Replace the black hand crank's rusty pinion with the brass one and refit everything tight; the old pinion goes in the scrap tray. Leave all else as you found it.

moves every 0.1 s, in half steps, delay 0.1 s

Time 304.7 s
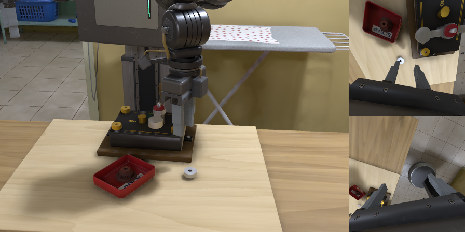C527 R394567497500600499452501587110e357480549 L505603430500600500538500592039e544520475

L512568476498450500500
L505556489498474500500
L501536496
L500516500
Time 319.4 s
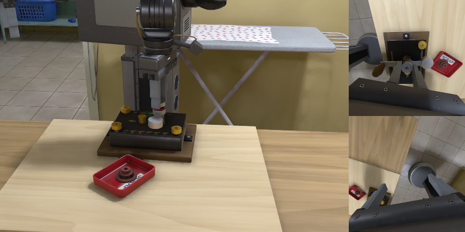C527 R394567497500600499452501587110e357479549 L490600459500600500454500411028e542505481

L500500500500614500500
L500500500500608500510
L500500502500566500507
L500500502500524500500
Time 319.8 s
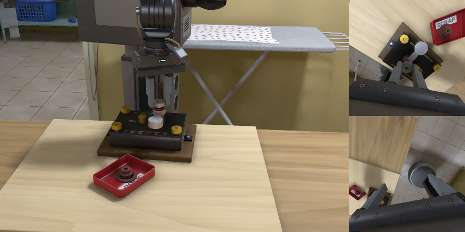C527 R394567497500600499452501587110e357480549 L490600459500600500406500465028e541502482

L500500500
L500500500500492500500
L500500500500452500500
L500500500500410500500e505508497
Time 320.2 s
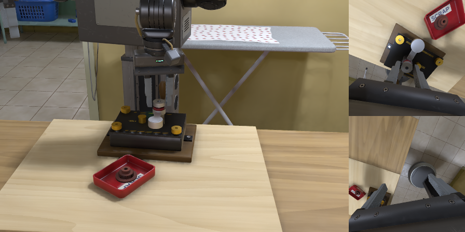C527 R394567497500600499452501587110e357480549 L490600459500600500402500483035e541502482

L500500500500390500500
L500500500500386500500
L500500500500384500500
L500500500500386500500
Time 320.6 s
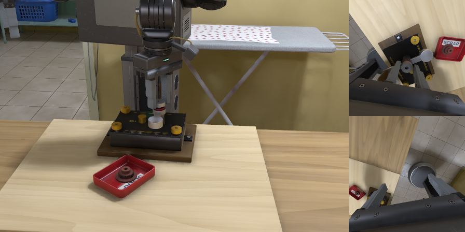C527 R394567497500600499452501587110e357480549 L490600459500600500439500421035e542505481

L500500500500386500500e505510495
L500500500500386500500
L500500500500386500500
L500500500500386500500
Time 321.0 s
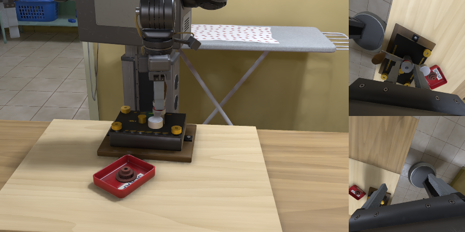C527 R394567497500600499452501587110e357480549 L490600459500600500520500402035e544508480

L500500500500386500500e505512495
L500500500500388500500
L500500500500386500500
L500500500500386500500e500504498
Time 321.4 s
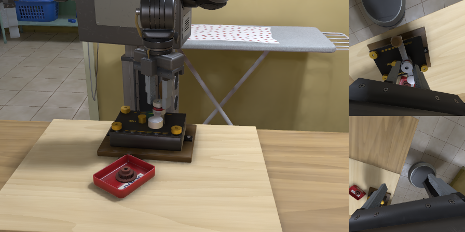C527 R394567497500600499452501587110e357480549 L490600459500600500586500450035e545511478

L502500500500386500500e495488505
L500498502500386498500
L500498502500386500500
L500500500500386500500e500500500
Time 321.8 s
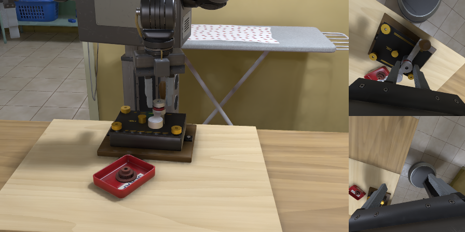C527 R394567497500600499452501587110e357480549 L490600459500600500595500532035e545511478

L502500500500386500500e497490503
L500500500500386500500
L500500500500386500500e503510497
L500500500500386500500e497492503
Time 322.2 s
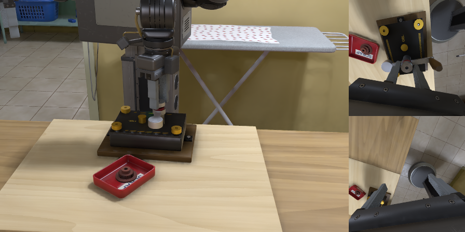C527 R394567497500600499452501587110e357479549 L490600459500600500539500592035e545512478

L500500500500386500500
L500498502500386500500e500504498
L500500502500386500500e502506499
L500500500500386500500e497492503
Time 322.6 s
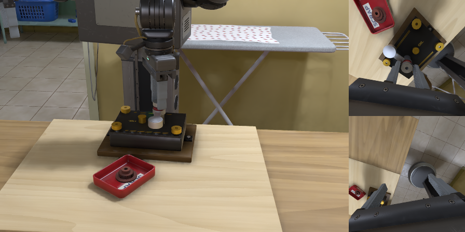C527 R394567497500600499452501587110e357480549 L490600459500600500457500590035e545512478

L500500500500386500500
L500498500500394500466e502504499
L500500500500432500500
L500500500500474500500
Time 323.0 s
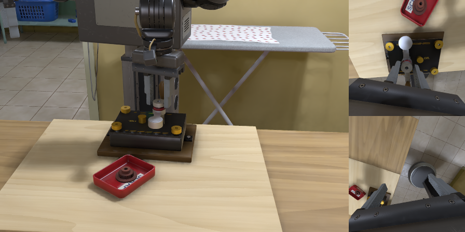C527 R394567497500600499452501587110e357480549 L490600459500600500404500530035e545512478

hold
hold
hold
L500500500500548500500
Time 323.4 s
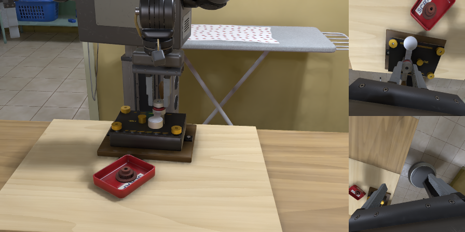C527 R394567497500600499452501587110e357480549 L490600459500600500402500518026e545512478

L500500500500596500500e497488503
L500500500500612500500
L500500500502614500500e496484507
L500500500502614500500
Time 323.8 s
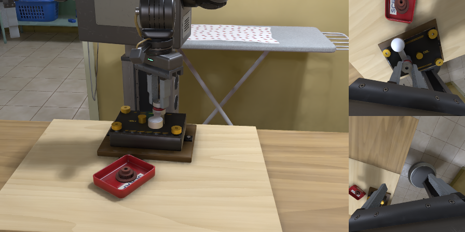C527 R394567497500600499451501587110e357479549 L490600459500600500433500575026e544510479

L500500500500614500500
L500500500502612500500e494484507
L500500500502614500500
L500500500500614500500
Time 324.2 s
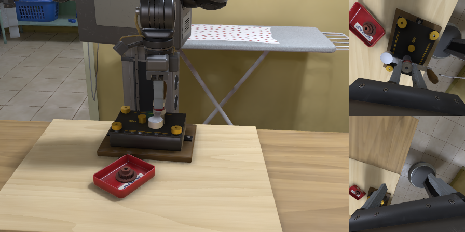C527 R394567497500600499452501587110e357480549 L490600459500600500512500599026e543507480

L500500500500614500500e492484506
L500500500500612500500e496494501
L500500500500614500500
L500500500500614500500
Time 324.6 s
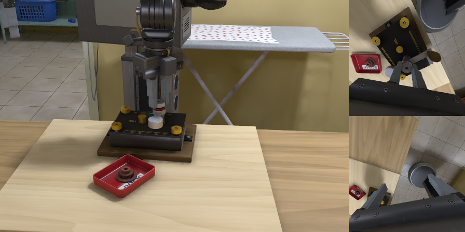C527 R394567497500600499452501587110e357479549 L490600459500600500582500557026e542505481

L500500500500614500500
L500500500500614500500e503508497
L500500500500614500500
L500500500500616500500
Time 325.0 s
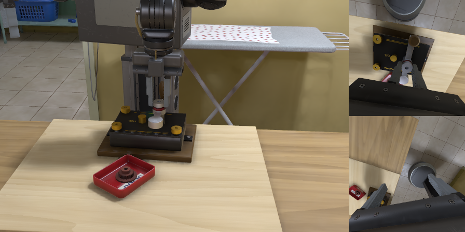C527 R394567497500600499452501587110e357480549 L490600459500600500599500486026e542505481

L500500500500616500500e500504498
L500500500500614500500
L500500500500614500500
L500500500500614500500e500504498
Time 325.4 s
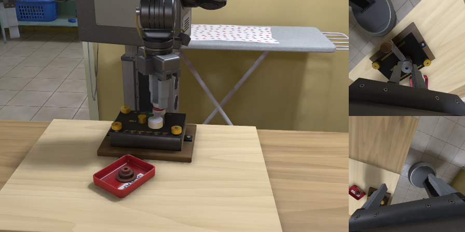C527 R394567497500600499452501587110e357480549 L490600459500600500555500417026e542505481

L500500500500614500500
L500500500500614500500
L500500500500614500500e498498501
L500500500500614500500e502504499
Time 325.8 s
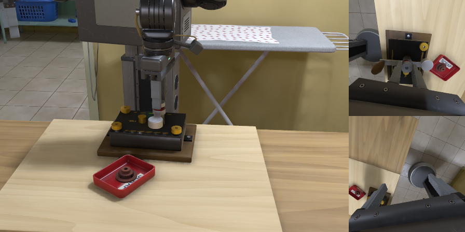C527 R394567497500600499452501587110e357480549 L490600459500600500464500407026e542505481

L500500500500610500500
L500500500500500500500
hold
hold
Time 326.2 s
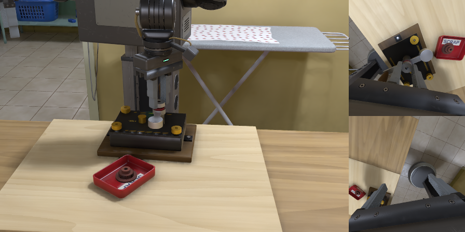C527 R394567497500600499452501587110e357480549 L490600459500600500435500424026e542505481

hold
hold
L500500500500504500500e497494503
L500500500500526500500e495490505
L500500500500552500500
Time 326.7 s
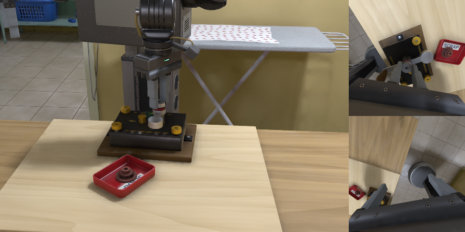C527 R394567497500600499452501587110e357480549 L490600459500600500434500425026e542505481

L500500500500566500500
L500500500500564500500
L500500500500540500500
hold
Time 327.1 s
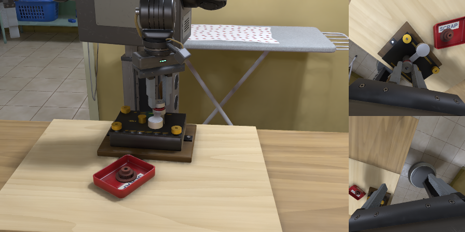C527 R394567497500600499452501587110e357480549 L490600459500600500409500459026e541504482

hold
L500500500500504500512
hold
hold
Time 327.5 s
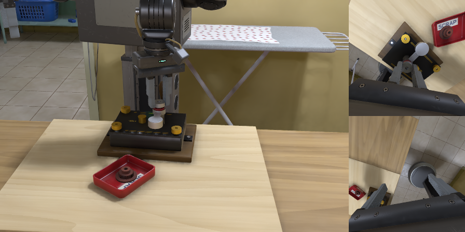C527 R394567497500600499452501587110e357480549 L490600459500600500408500461030e541504482

hold
L500498500
L500490500
L502478500
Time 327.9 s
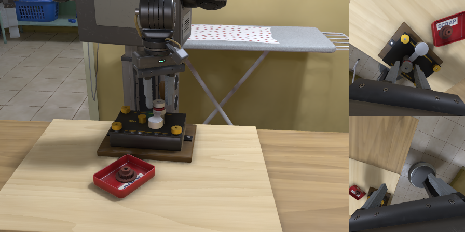C527 R394567497500600499452501587110e357480549 L490600459500600500407500462038e541504482

L513462499500496500500
L526446494500490500522
L542436489500480500500
L555432486500470500500
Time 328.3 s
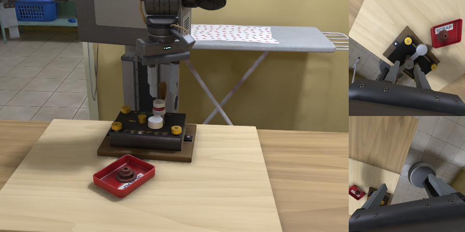C527 R394567497500600499452501587110e357480549 L494591458500600500410500457046e544499485

L557444486500464500500
L552458488500462500500e533480524
L537480490500470500500
L520498494500480498500
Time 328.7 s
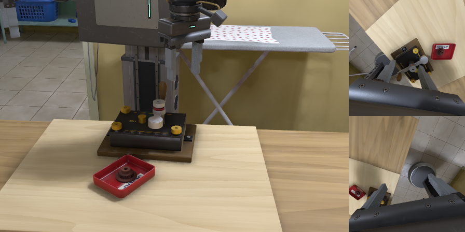C527 R394567497500600499452501587110e357480549 L504581456500600500422500438060e553494491

L509504498500490498500
L502502499
hold
hold
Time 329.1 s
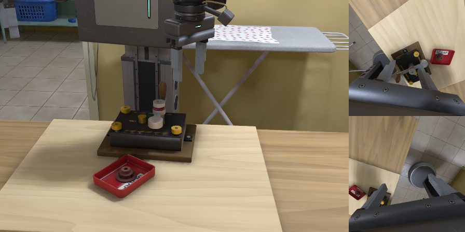C527 R394567497500600499452501587110e357480549 L507580455500600500428500431060e555494491

hold
hold
hold
hold
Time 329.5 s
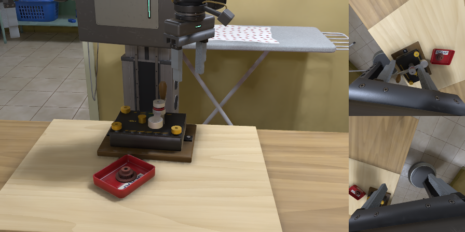C527 R394567497500600499452501587110e357479549 L507580455500600500428500431060e555494491

hold
hold
hold
hold
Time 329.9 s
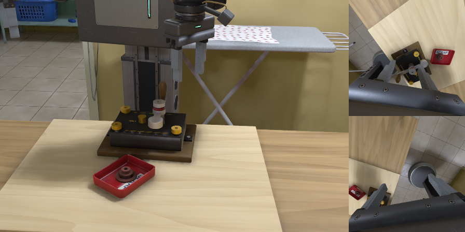C527 R394567497500600499452501587110e357479549 L507580455500600500428500431060e555494491

done
